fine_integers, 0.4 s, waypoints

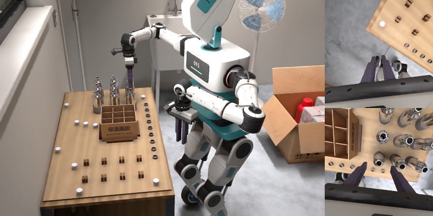R 336 -403 196, 0 0 -100, -34 -94 0, 78. L 363 239 206, 0 0 -100, 36 -93 0, 20. Base. Camera 1030 1348 1145, -39 -76 -51, -89 46 0
33609,-40308,19558,-30928,5424,48,7802,36300,23912,20616,30881,5699,-13,1976,0,0,0

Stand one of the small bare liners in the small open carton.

33609,-40308,15558,-30932,5427,73,4602,36323,23984,20620,30891,5564,-23,1976,-1,-2,5
